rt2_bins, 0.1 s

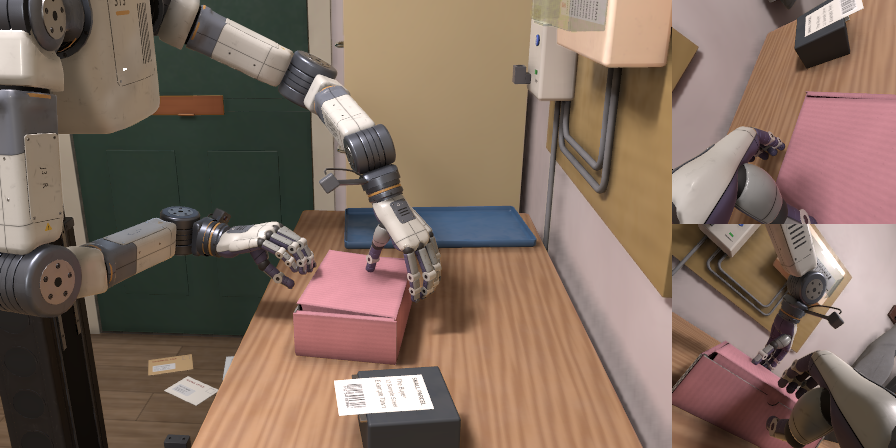R 379 -12 858, 70 -13 -71, 69 -14 71, 39, tips 15 21 125, 21 75 126, 4 75 126, -12 73 121, -28 74 109. L 547 -18 853, -9 17 -98, -71 68 18, 92, tips 22 7 124, 21 -100 125, 4 -100 125, -12 -101 121, -28 -100 104. Base. Camera 569 -1084 1331, -11 94 -34, 99 10 -2

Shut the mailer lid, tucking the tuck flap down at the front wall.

0 128 128 128 128 128 128 159 128 128 128 128 127 128 128 128 128 128 128 128 128 128 128 127 128 126 124 123 130 52 127 128 128 128 128 128 128 128 128 128 128 128 128 128 128 128 128 128
